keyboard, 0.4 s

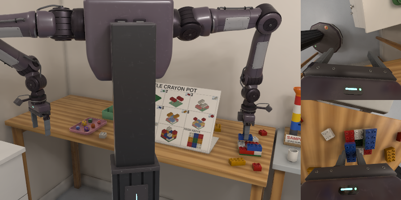R 456 598 1295, 0 100 0, -17 0 -99, 30. L -473 529 1202, 0 100 0, -70 0 71, 110. Base. Camera 663, 0 31 95, 100 -1 0

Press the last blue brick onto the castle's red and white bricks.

R> d1 f15 x10
